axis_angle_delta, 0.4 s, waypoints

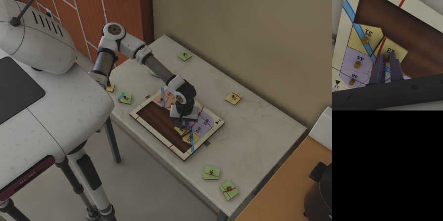R 578 -133 43, -1 0 -100, -64 77 0, 10. Base. Camera -13 -636 1223, 41 42 -81, 71 -71 -1

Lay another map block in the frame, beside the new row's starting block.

position: 0.0 0.0 -0.7; rotation: 0.51 -0.50 0.70 0.7; gripper: 0.0
